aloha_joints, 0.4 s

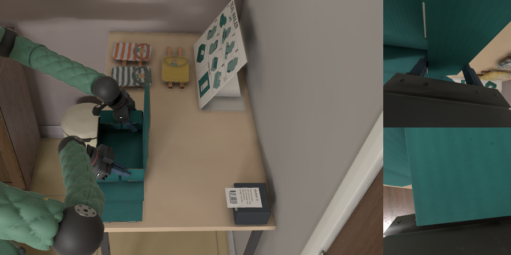R joints 73 17 -120 107 10 -87 121, 693 44 831, 81 -8 -58, 10 100 0, 2. L joints 22 41 -40 110 22 -84 40, 731 277 845, 44 12 -89, 3 99 15, 75. Torso joints 821. Camera 679 -881 2097, 16 65 -74, 99 -14 8
[0.389, 0.715, -0.706, 1.927, 0.387, -1.467, 0.691, 0.68, 1.275, 0.304, -2.100, 1.860, 0.168, -1.515, 2.113, 0.02, 0.821]

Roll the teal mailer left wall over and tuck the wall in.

[0.329, 0.716, -0.712, 1.924, 0.278, -1.380, 0.751, 0.60, 1.274, 0.303, -2.105, 1.849, 0.168, -1.483, 2.104, 0.00, 0.818]
